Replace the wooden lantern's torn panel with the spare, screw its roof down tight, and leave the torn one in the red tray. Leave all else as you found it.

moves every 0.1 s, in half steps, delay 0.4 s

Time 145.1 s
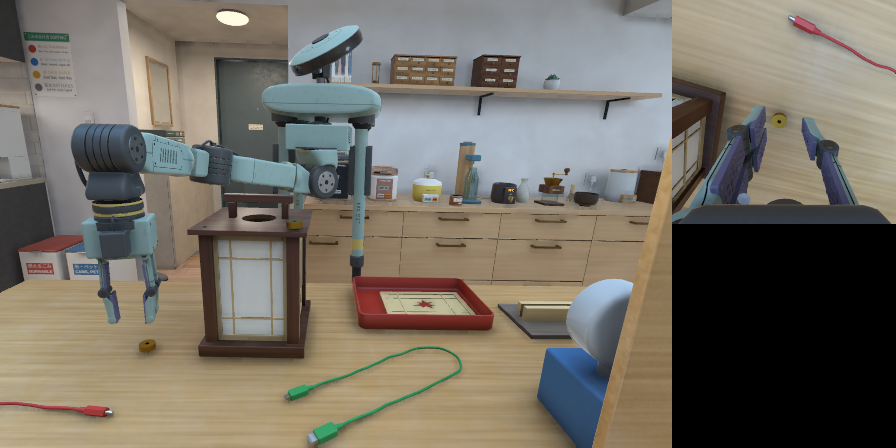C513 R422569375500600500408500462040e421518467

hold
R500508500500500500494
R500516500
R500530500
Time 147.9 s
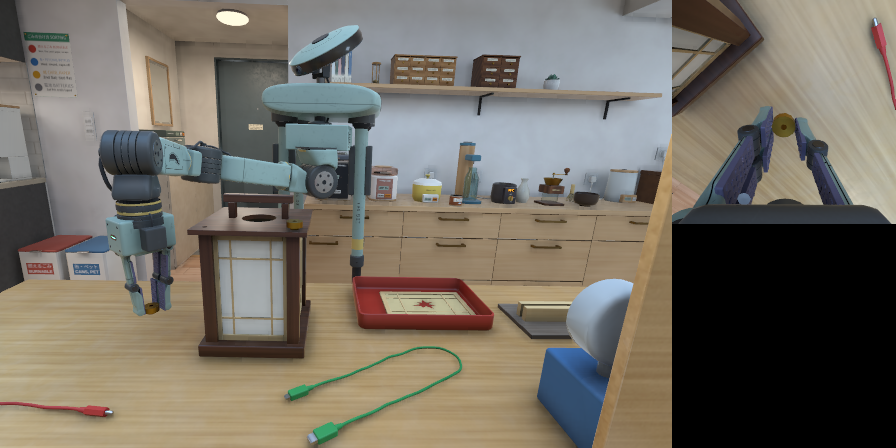C513 R425561386500600500456500410024e415514475

R523430535500398500500e498468520
R527432535502398499500e504452523
R533432536502398499500e505456520
R538432541502398499500e502472515
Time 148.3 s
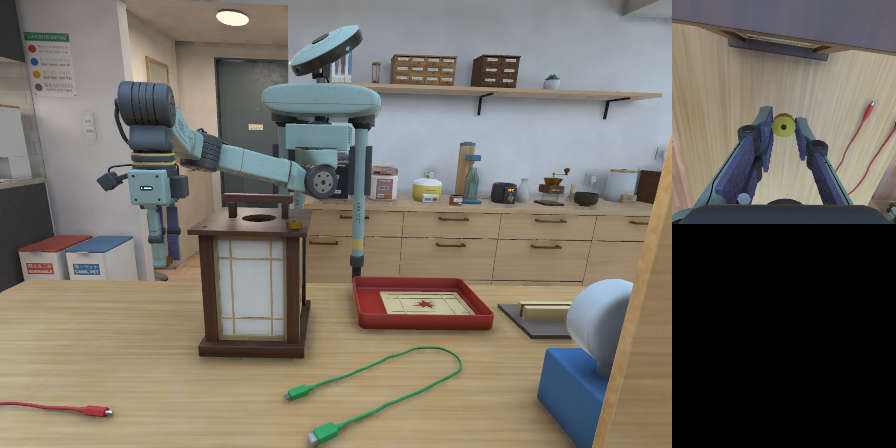C513 R428545394500600500531500405024e414507480

R546434543502396499500e501482513
R554438545502400499500e502486508
R560446544500410500500e502490503
R560456539502426499500e504490502
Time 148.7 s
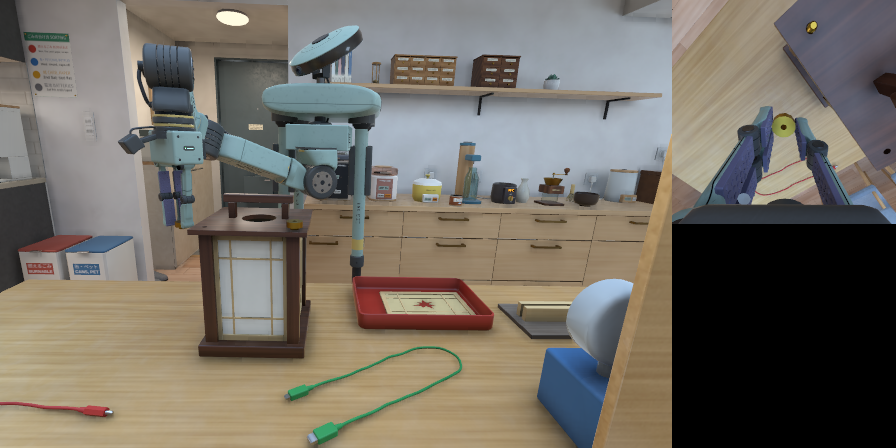C513 R435529402500600500589500454024e414499484

R545470529502450499500e504492500
R529484518502470499500e503494501
R514494508
R505498501
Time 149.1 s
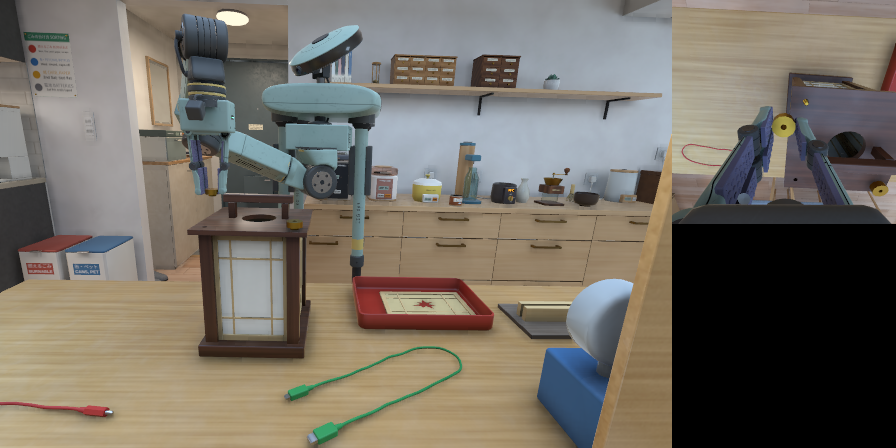C513 R447518412499600500598501519024e415496486

hold
R499500498500500500500
hold
R500502500
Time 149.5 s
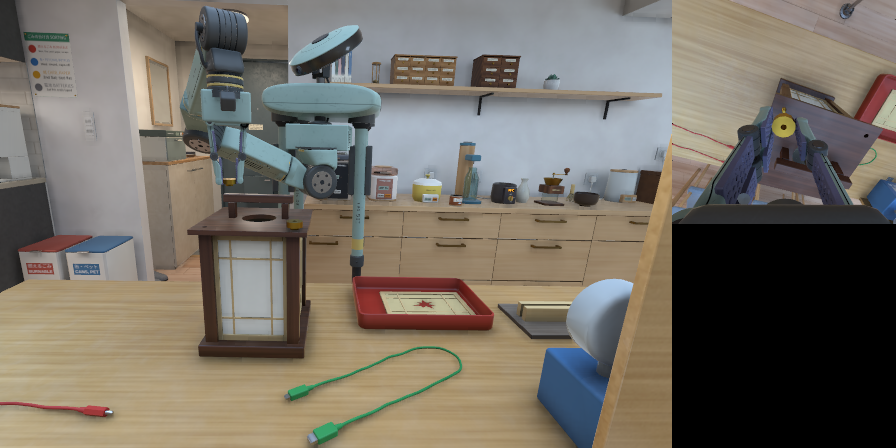C513 R451515414500600500595500532024e415495486

R500514500
R500528500
R499538498
R501540497e490518506
R502530499
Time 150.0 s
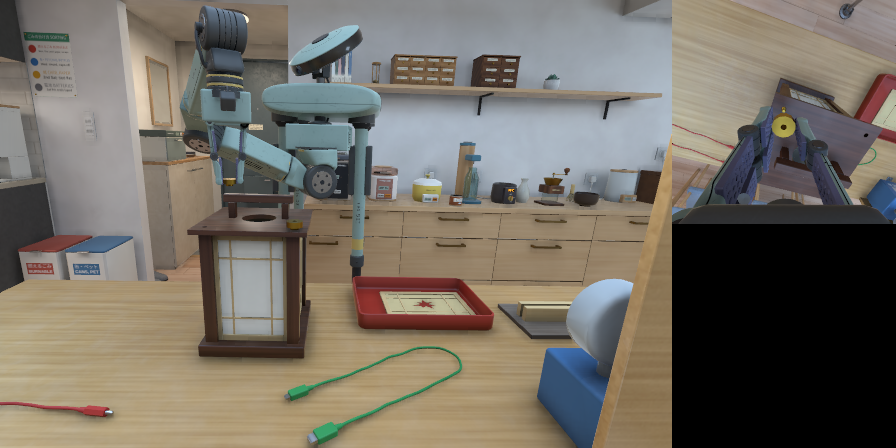C513 R451516414500600500595500532024e415496486

R500518500
R498508501
hold
R500500500
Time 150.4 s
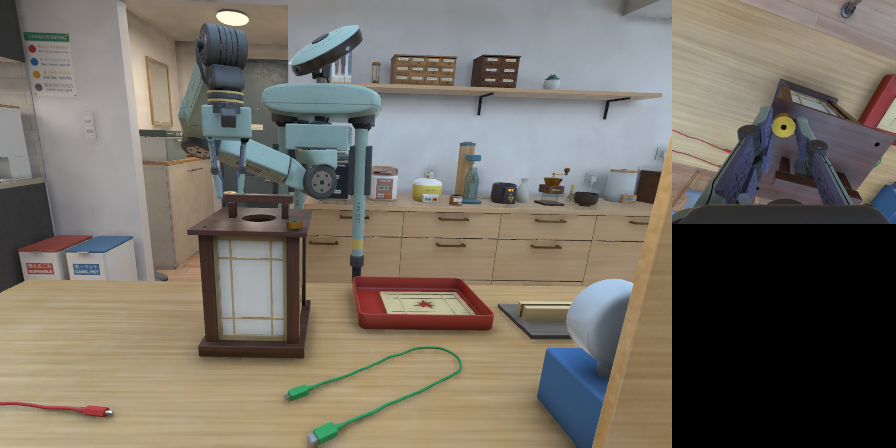C513 R451524414500600500595500532024e413499487

hold
R500500500500500500504
R500502500
R500504500500504500500
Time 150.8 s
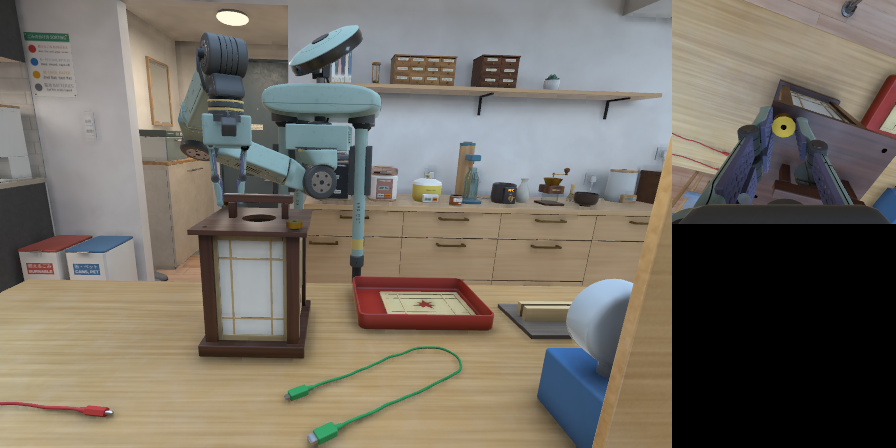C513 R451525414500600500595500532024e412500487

R500504500500526500500
R500502500500554500500e502484508
R500502500500582500500
R502502499500608500500e506468518
R502502499500618500500e509460520
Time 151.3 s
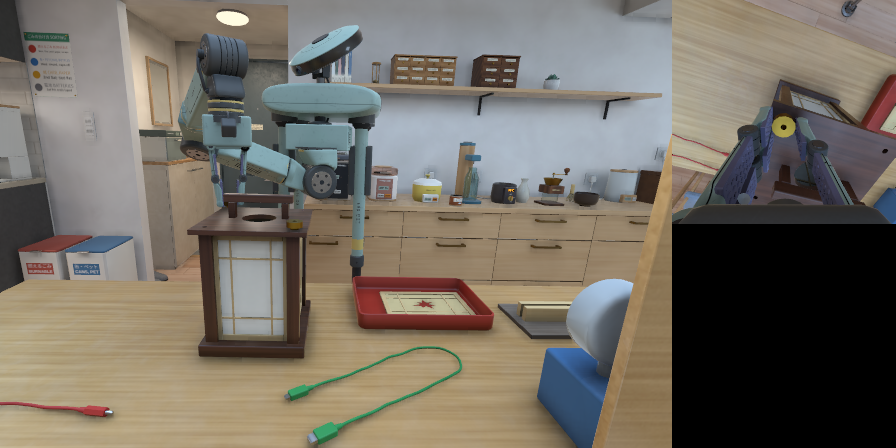C513 R451526414500600500596500528024e412500487

R502502499500620500500e511460519
R502502499500618500500e513462518
R502502499500620500500e508478509
R502502499500620500500
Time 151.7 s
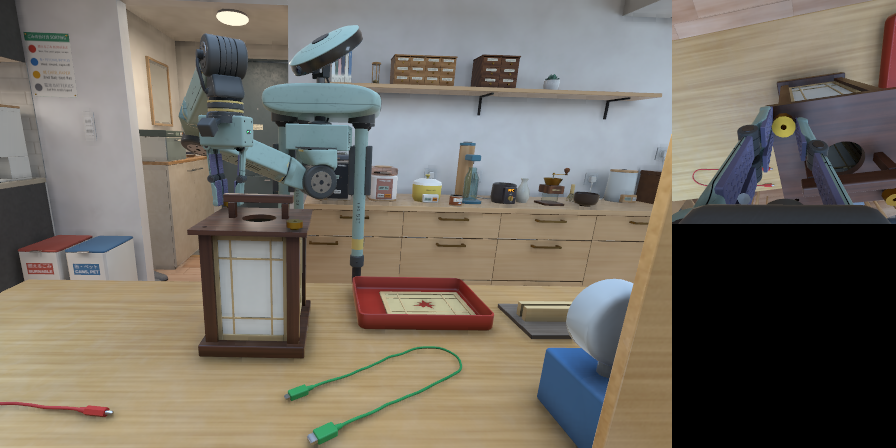C513 R451526414500600500593500463024e413494490

R502502499500618500500e499502498
R502502499499616498500
R502502496499618498500e497504499
R502502496500620500500e498506497
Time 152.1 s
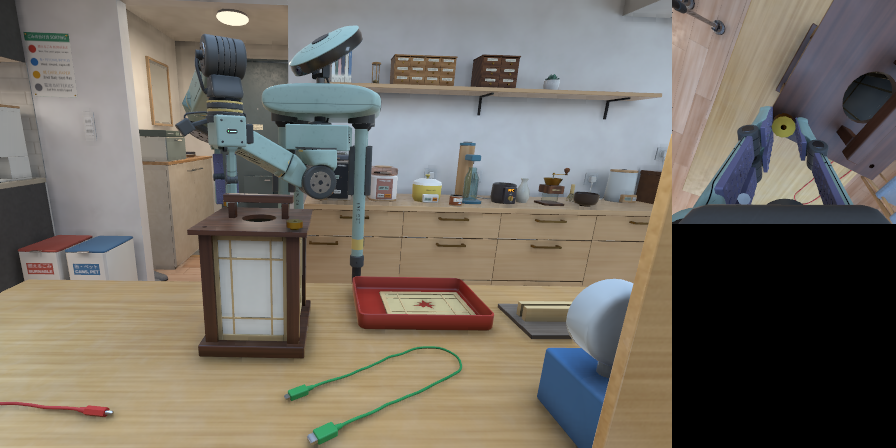C513 R451526414500600500528500404024e415488493

R502502496500620500500e499502498
R502502496499620498500e498504501
R501502497497616499500e499500503
R501502497498620501500e497506499
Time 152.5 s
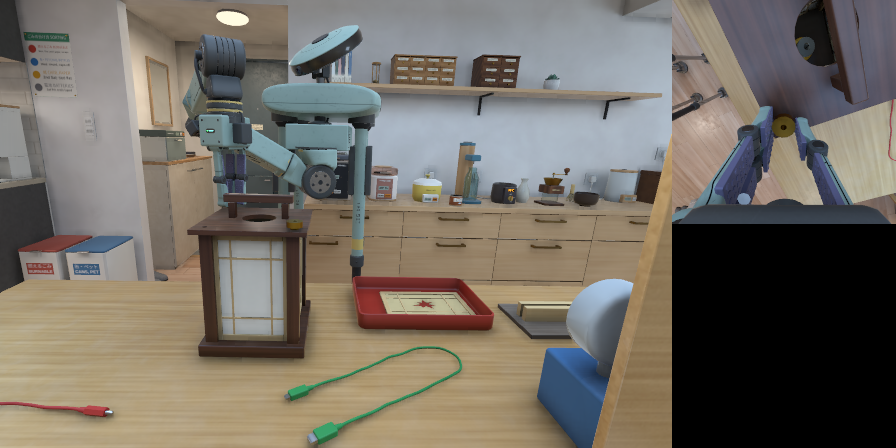C513 R451526414500600500444500417024e415488493

R501502497500620500500
R501502497500620500500e500500500
R501502497498620501500e498506497
R501502497498620501500e500502500
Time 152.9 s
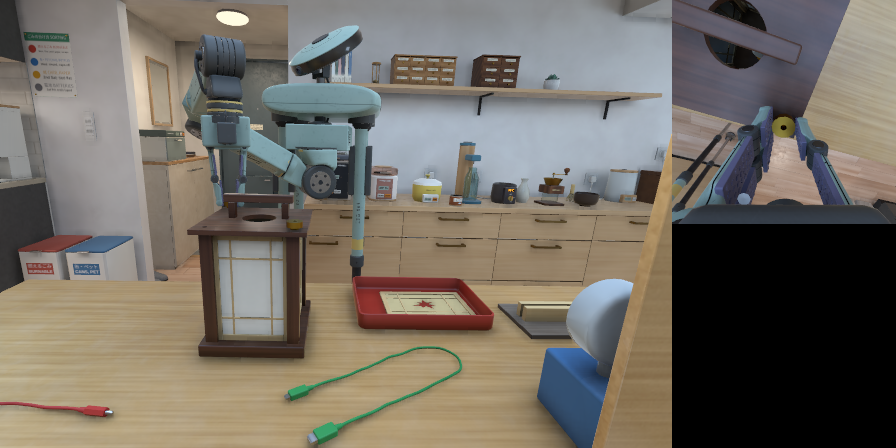C513 R451526414500600500400500491024e415489494

R501502497500618500500e499504498
R501502497500620500500e500500500
R501502497500618500500e499502498
R501502497498618501500
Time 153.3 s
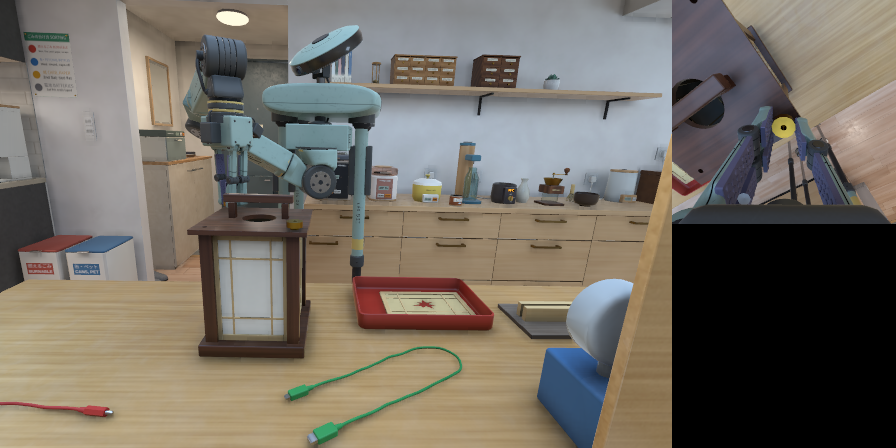C513 R451526414500600500431500572024e415488494

R501502497498614501500e503496501
R501502497500596500500
R501502497500564500510
R499502498500504500509
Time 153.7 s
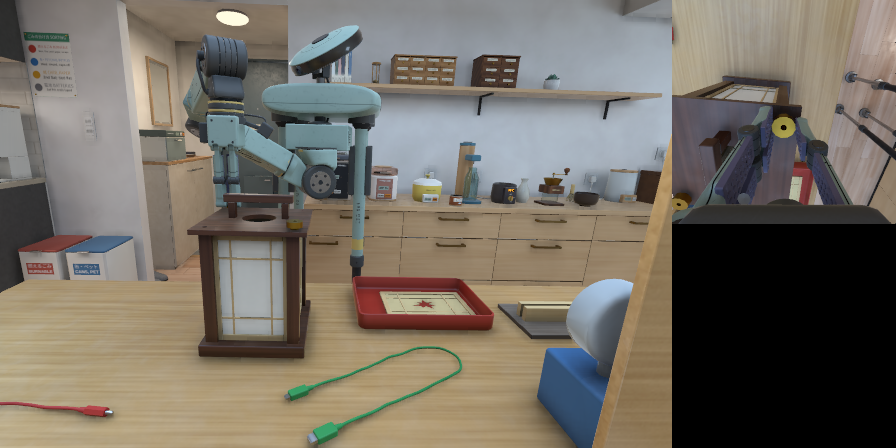C513 R451526414500600500514500599024e415487494

R499502498500448500500
R500500500500410500500
R500500500498390501500e486538485
R500500500500382500500
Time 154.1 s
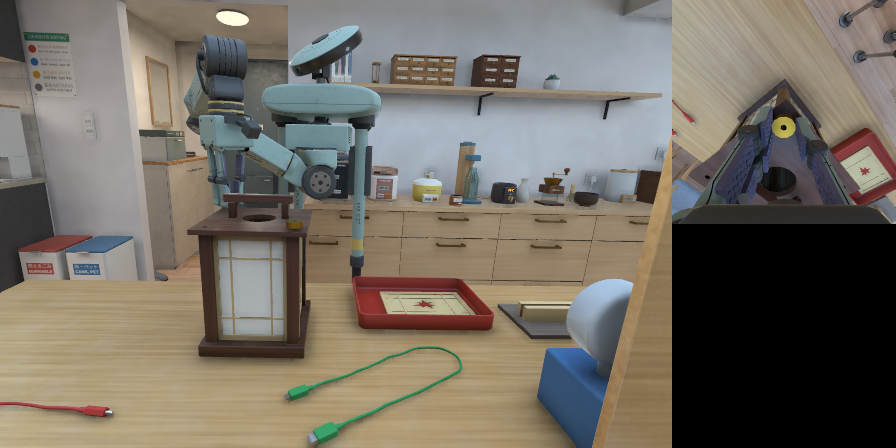C513 R451526414499600500566500575026e416487494

R500500500500382500500e490536483
R500502500500382500500e497510495
R500500500500380500500e499504498
R500498500500384500500e500500500
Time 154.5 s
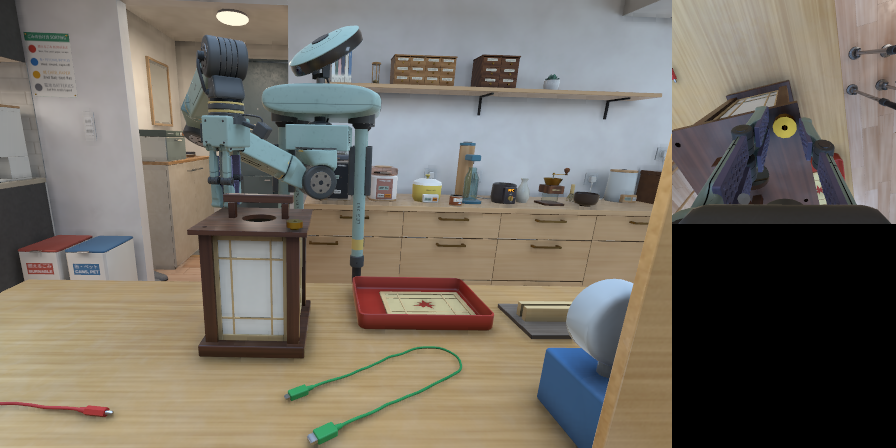C513 R451526414499600499513501599033e413493491

R499500498500382500500e499504498
R500500500500382500500e501496502
R500500500500382500500e500500500
R500500500500380500500e501496502
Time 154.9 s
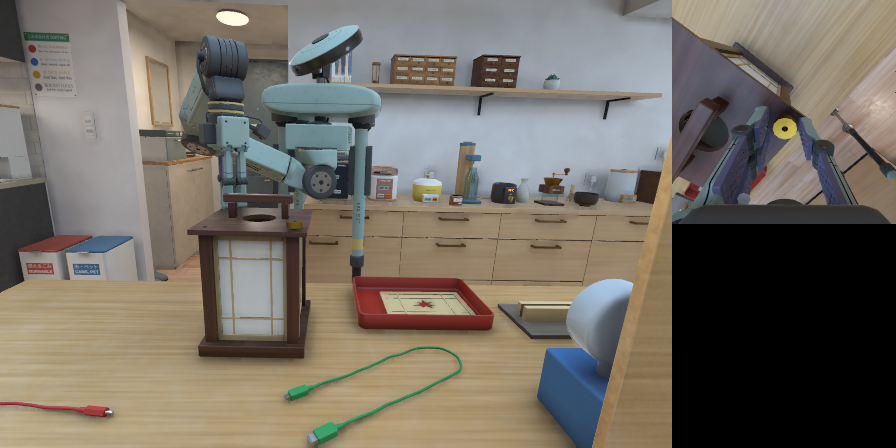C513 R451526414500600499423501564033e412497489

R500502500500380500500e501502497
R500500500498380501500e501498502
R500500500498382501500e501502497
R500500500500382500500e502496499
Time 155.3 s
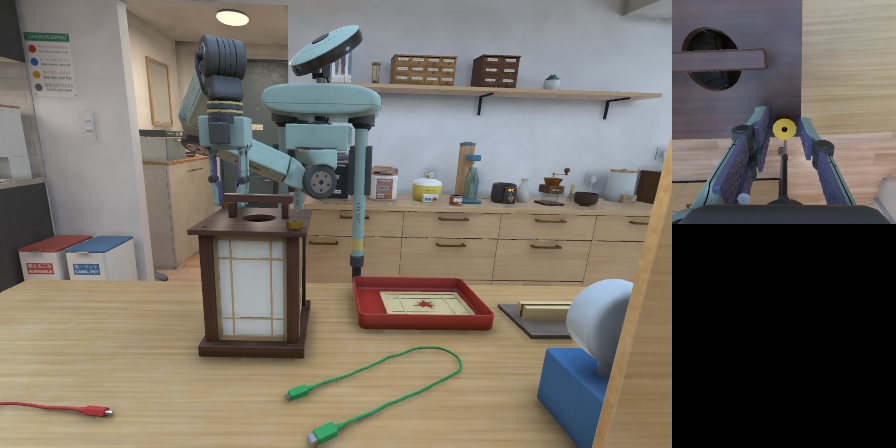C513 R451526414501600500402501481033e412497489

R502500499500380500500e500502496
R500500500500384500500e502496499
R500502500500382500500e502500499
R500500500500380500500e501496502
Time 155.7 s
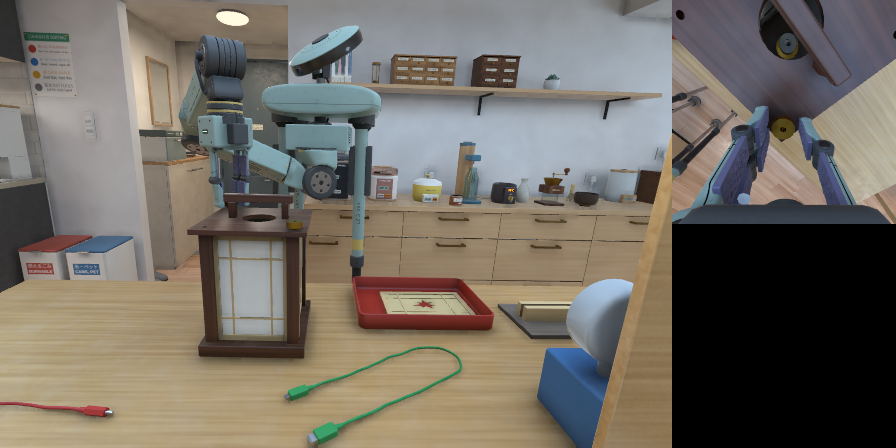C513 R451526414501600500454500411033e412497489

R500500500500382500500e499502498
R500500500498400501500e500500500
R500500500500426500486e503490505
R500500500500486500500
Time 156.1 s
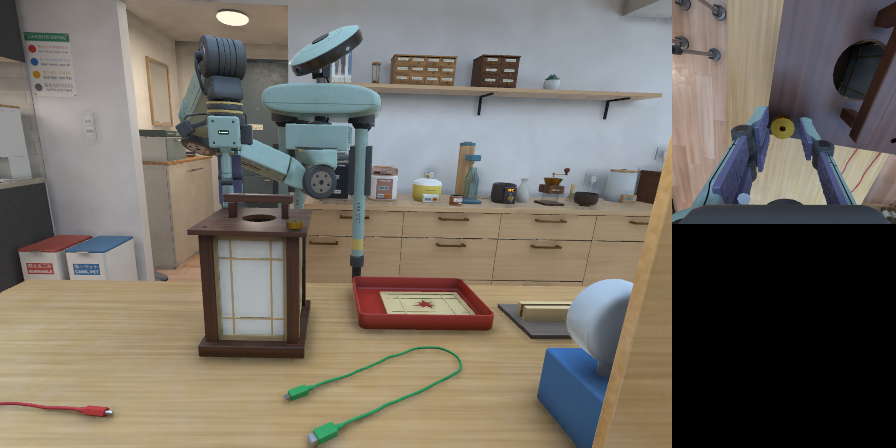C513 R451527414501600501540500408033e413497489

R500500500500548500500e505476513
R500500500500590500500
R502498499500610500500e511462519
R502498499500616500500
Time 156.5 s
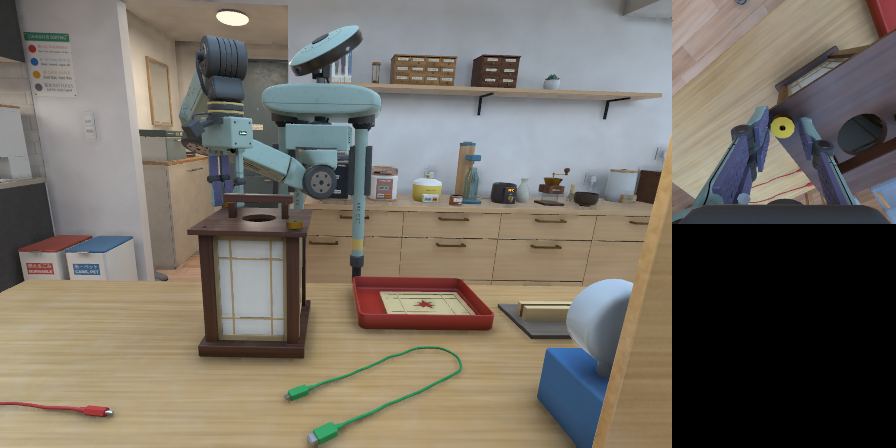C513 R451526414500600501587501450032e413496489

R502498499500618500493e504486507
R501500497498620501504e497506499
R501500497498618501500
R503500498499620498500e498502501
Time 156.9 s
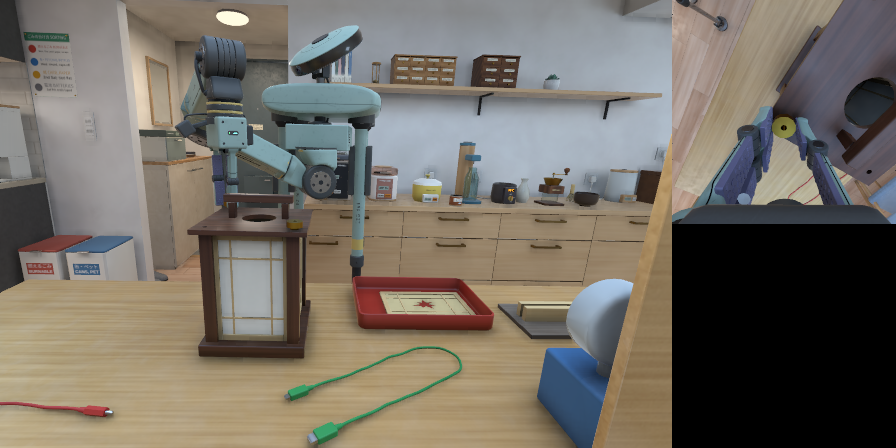C513 R451527414500600501545501411024e414490492

R503500498499618498500e497504499
R503500498500618500500e499504498
R502500496500620500500e499504498
R502500496498618501500e501498502
